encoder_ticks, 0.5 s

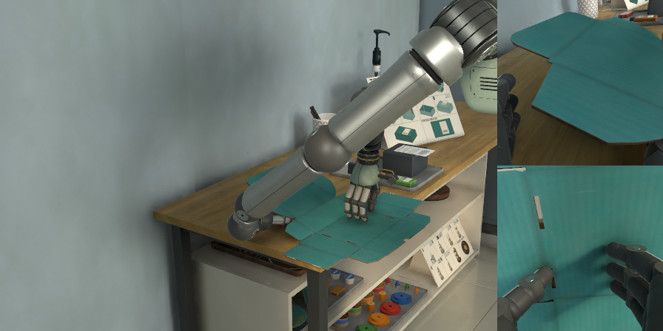R joints 65 21 -101 91 -68 -25 68, 445 -64 771, 4 2 -100, 0 100 2, 56, tips 0 -38 144, 23 35 146, 0 35 147, -23 40 147. L joints 43 23 -70 31 -22 53 106, 653 123 784, 39 -89 -25, -92 -34 -21, 126, tips 0 75 145, 23 -74 147, 0 -74 147, -23 -74 147. Torso joints 806. Base. Camera -365 1400 1473, 61 -73 -32, -77 -63 -4
2792,2287,896,3086,1277,1762,2818,56,0,-38,144,23,35,146,0,35,147,-23,40,147,2535,2313,1246,2401,1801,2655,3252,126,0,75,145,23,-74,147,0,-74,147,-23,-74,147,806,0,0,2048

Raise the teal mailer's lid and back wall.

2783,2290,889,3084,1296,1748,2809,32,0,-30,144,23,31,146,0,31,146,-23,41,147,2548,2348,1262,2477,1749,2620,3274,126,0,76,144,23,-74,147,0,-74,147,-23,-74,147,805,0,0,2048
